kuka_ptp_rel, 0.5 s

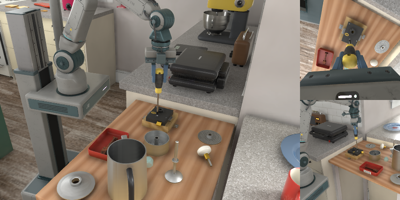R joints 1 20 -21 93 6 68 -131, 537 -148 1062, 1 -3 -100, 95 32 0, 31. Torso joints 482. Base. Camera 737 -1060 1493, -22 84 -49, 96 26 3

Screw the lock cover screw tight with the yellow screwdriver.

PTP_REL {A1 -1.10, A2 0.79, A3 -1.40, A4 0.66, A5 0.53, A6 -0.90, A7 11.26}
GRIP(21.8)
